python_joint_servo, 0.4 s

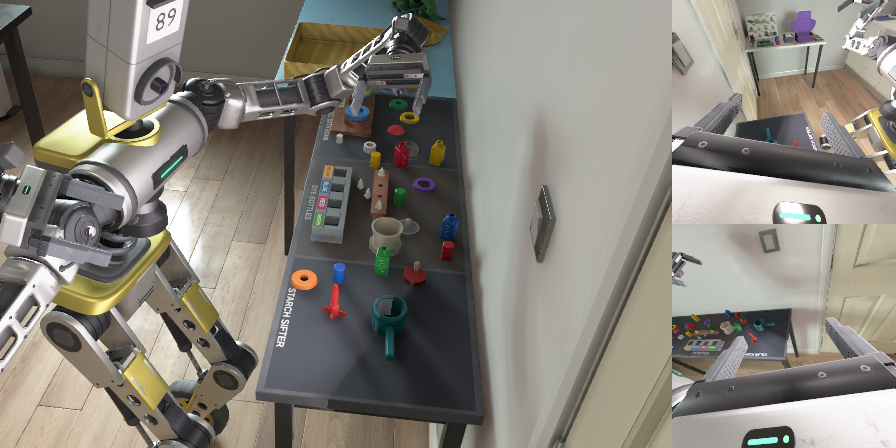R joints 12 73 82 136 -55 103 29, 211 -305 454, 83 41 -39, 44 -90 1, 110. L joints 70 54 -26 86 -48 90 -56, 445 217 429, 6 -94 -32, -97 2 -24, 110. Torso joints 368. Base. Camera 706 -866 1022, -24 75 -62, 94 34 5
right.servo_j([0.216, 1.279, 1.437, 2.372, -0.967, 1.792, 0.505])
right.gripper.move(0.110)
left.servo_j([1.228, 0.938, -0.454, 1.507, -0.846, 1.564, -0.973])
left.gripper.move(0.110)
torso.move(0.368)
base.move(0.000, 0.000, 0.000)

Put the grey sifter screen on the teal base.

right.servo_j([0.191, 1.228, 1.377, 2.382, -0.999, 1.759, 0.431])
right.gripper.move(0.061)
left.servo_j([1.182, 0.991, -0.444, 1.560, -0.867, 1.521, -0.959])
left.gripper.move(0.055)
